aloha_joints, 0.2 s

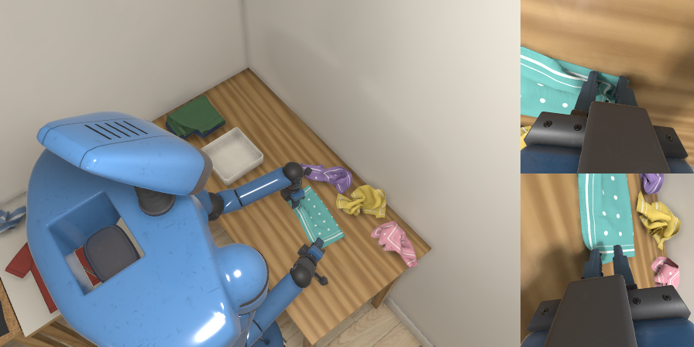R joints -9 -20 107 27 -38 -100, 461 -94 841, 71 39 -58, 66 -10 74, 20. L joints -13 13 84 0 -98 -169, 507 113 815, 0 0 -100, 5 100 0, 30. Torso joints 713. Base. Camera -26 -515 2378, 28 44 -85, 80 -60 -5
[-0.236, 0.234, 1.471, 0.002, -1.705, -2.955, 0.32, -0.153, -0.353, 1.873, 0.477, -0.658, -1.745, 0.22, 0.713, 0.000, 0.000, 0.000]

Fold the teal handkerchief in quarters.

[-0.235, 0.234, 1.498, 0.001, -1.734, -2.955, 0.32, -0.141, -0.372, 1.912, 0.479, -0.681, -1.749, 0.22, 0.713, 0.000, 0.000, 0.000]
